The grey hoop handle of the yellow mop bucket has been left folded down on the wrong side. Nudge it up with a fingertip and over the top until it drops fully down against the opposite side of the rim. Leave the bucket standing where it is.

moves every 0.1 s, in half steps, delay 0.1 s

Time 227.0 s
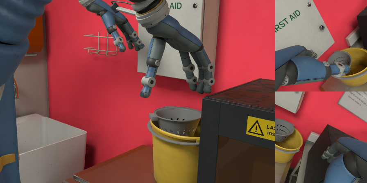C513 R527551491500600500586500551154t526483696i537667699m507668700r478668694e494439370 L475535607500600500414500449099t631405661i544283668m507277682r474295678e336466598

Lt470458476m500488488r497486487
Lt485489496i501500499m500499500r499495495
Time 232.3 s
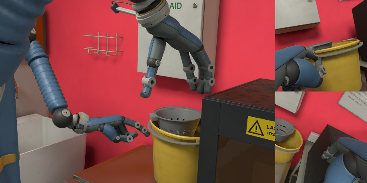C513 R527551491500600500586500551154t526483696i537667699m507668700r478668694e494439370 L494639587558582500434546441000t556377651i550324693m510435603r482440594e375523616

L503450497
L503440497
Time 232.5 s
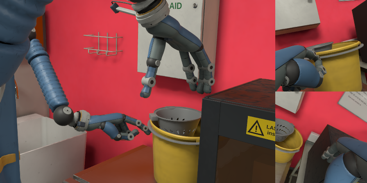C513 R527551491500600500586500551154t526483696i537667699m507668700r478668694e494439370 L495636587558582500434546441000t556377651i550325693m510435603r482440594e375522616

L503434497
L510424499e480458499
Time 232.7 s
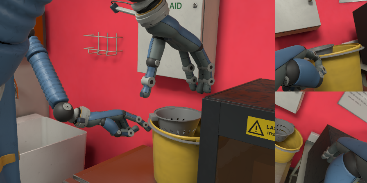C513 R527550491500600500586500551154t526483696i537667699m507668700r478668694e494439370 L495632587558582500434546441000t556377651i550325693m510435603r482440594e373519616

L517416501501500502500i501499500
L527404503500500503500
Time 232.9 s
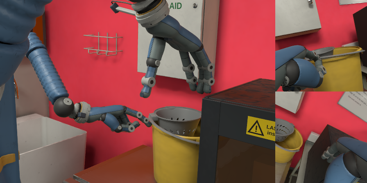C513 R527551491500600500586500551154t526483696i537667699m507668700r478668694e494439370 L496627587558582500434546441000t556377651i550325693m510435603r482440594e372515616

L538398504i500498500
L555394508498500504500
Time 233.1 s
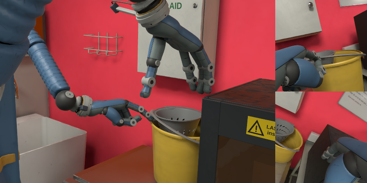C513 R527551491500600500586500551154t526483696i537667699m507668700r478668694e494439370 L498620588557582500434546440000t556377651i551325693m510435603r482440594e370511616

L570394511500500506500i500499500
L587398515e548420469
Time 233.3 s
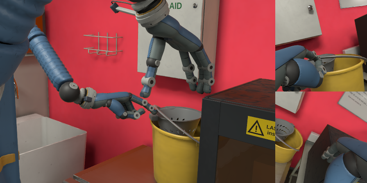C513 R527551491500600500586500551154t526483696i537667699m507668700r478668694e494439370 L501614588556583499433545440000t556377651i550324693m510435603r482440594e370505615

L599408517501500504500e562426465
L611422518501500504500e578440462
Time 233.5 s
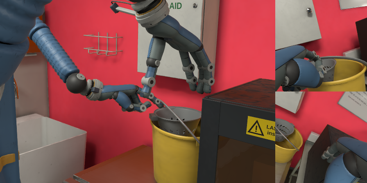C513 R527551491500600500586500551154t526483696i537667699m507668700r478668694e494439370 L509605590554584499432543440000t556377651i550324693m510435603r482440594e372498613

L618436520500500503500
L618452520500500503500
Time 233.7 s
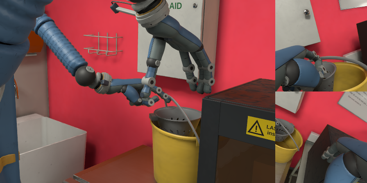C513 R527551491500600500586500551154t526483696i537667699m507668700r478668694e494439370 L517599592553585499432542440000t556377651i550324693m510435603r482440594e377492610

L615468520
L606482519501498502500i500501500
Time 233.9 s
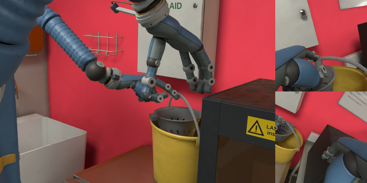C513 R527551491500600500586500551154t526483696i537667699m507668700r478668694e493439371 L524597593552585498431540440000t556377651i550324693m510435603r482440594e383488607

L595494515
L577502513503498500500
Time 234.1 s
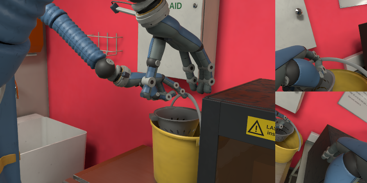C513 R527551491500600500586500551154t526483696i537667699m507668700r478668694e493439371 L533595595551586497430539440000t556377651i550324693m510435603r482440594e390486603

L559506510
R497496497 L536506505
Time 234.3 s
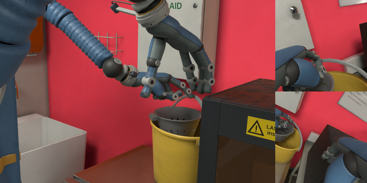C513 R527551491500600500586500551154t526483696i537667699m507668700r478668694e493439370 L541595596550587498430539440000t556377651i550325693m510435603r482440594e396486601

hold
hold
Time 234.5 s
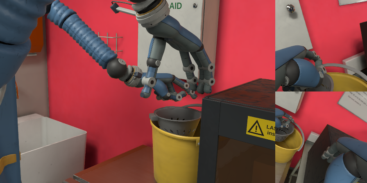C513 R528551491500600500586500551154t526483696i537667699m507668700r478668694e493439370 L544596597550587498430539440000t556377651i550325693m509435603r482440594e400486599

hold
hold
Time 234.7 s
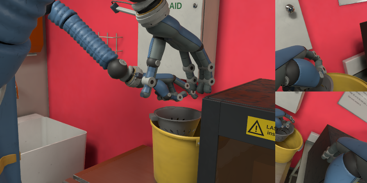C513 R527550491500600500586500551154t526483696i537667699m507668700r478668694e493439370 L545596597550586498430540440000t556377651i550325693m510435603r482440594e400487599

L499500498500500500500
hold
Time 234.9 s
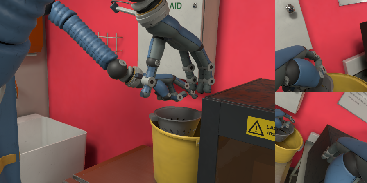C513 R527550491500600500586500551154t526483696i537667699m507668700r478668694e493439370 L545596597551586499431540440000t556377651i550325693m510435603r482440594e400487599

hold
hold
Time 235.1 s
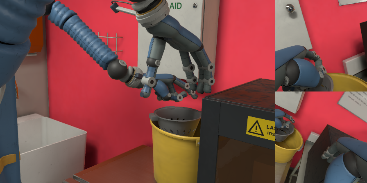C513 R527550491500600500586500551154t526483696i537667699m507668700r478668694e493439370 L545596597551586498431540440000t556377651i550325693m510435603r482440594e401487599

L497496497
hold
L496496495
L496496495
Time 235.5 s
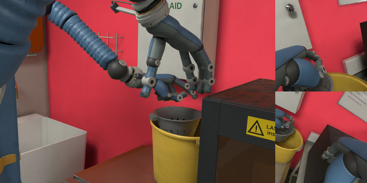C513 R527550491500600500586500551154t526483696i537667699m507668700r478668694e493439370 L545596597550586498431540440000t556377651i550325693m510435603r482440594e401487599

hold
hold
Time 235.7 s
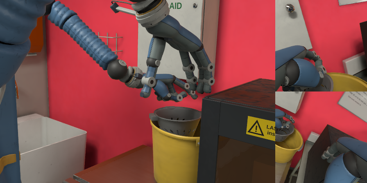C513 R527550491500600500586500551154t526483696i537667699m507668700r478668694e493439370 L544597597550586498431540440000t556377651i550325693m510435603r482440594e401487599

hold
L478492490
L456486483e479500510
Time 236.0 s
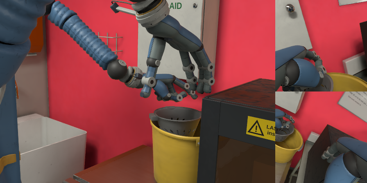C513 R527550491500600500586500551154t526483696i537667699m507668700r478668694e493439370 L544596597550586498431540440000t556377651i550325693m510435603r482440594e400487599

L424480470e452490518
L399476460e435486522
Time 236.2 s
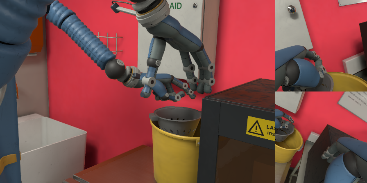C513 R528551491500600500586500551154t526483696i537667699m507668700r478668694e493439370 L541596596551586499431540440000t556377651i550325693m510435603r482440594e399486600

L377476453e420480524
L365476448e412480523
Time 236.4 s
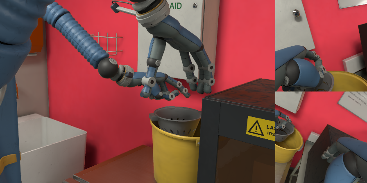C513 R527551491500600500586500551154t526483696i537667699m507668700r478668694e493439370 L533594593551586499431540440000t556377651i550325693m510435603r482440594e393485602

L366480446e412482521
L375482450e417486517
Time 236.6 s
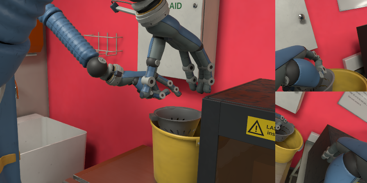C513 R527550491500600500586500551154t526483696i537667699m507668700r478668694e493439370 L523592589552586500432541440000t556377651i550325693m510435603r482440594e386484604

L394488457e431490512
L416490464
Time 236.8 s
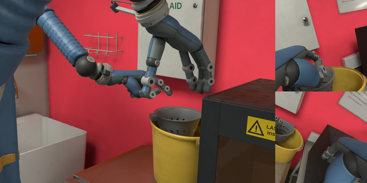C513 R527550491500600500586500551154t526483696i537667699m507668700r478668694e494439370 L513591586552585500432541440000t556377651i550325693m510435603r482440594e378483606

L444494475
hold
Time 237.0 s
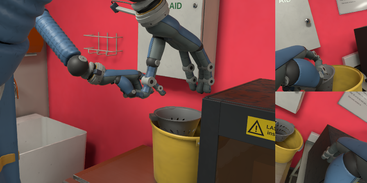C513 R527550491500600500586500551154t526483696i537667699m507668700r478668694e494439370 L508590584552585499432541440000t556377651i550325693m510435603r482440594e372482607

hold
hold
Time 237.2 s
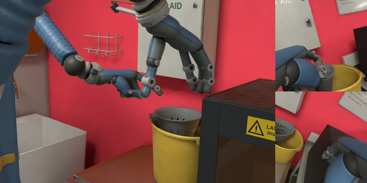C513 R527550491500600500586500551154t526483696i537667699m507668700r478668694e494439370 L505590582552586499431541440000t556377651i550325693m510435603r482440594e370482607

hold
hold
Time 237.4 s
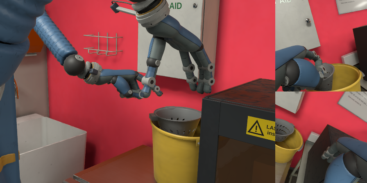C513 R527551491500600500586500551154t526483696i537667699m507668700r478668694e494439371 L505590582551586499431540440000t556377651i550325693m510435603r482440594e370482607

hold
hold
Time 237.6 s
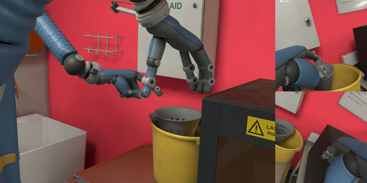C513 R527550491500600500586500551154t526483696i537667699m507668700r478668694e494439371 L504590582551586499431540440000t556377651i550325693m509435603r482440594e370481607

hold
hold
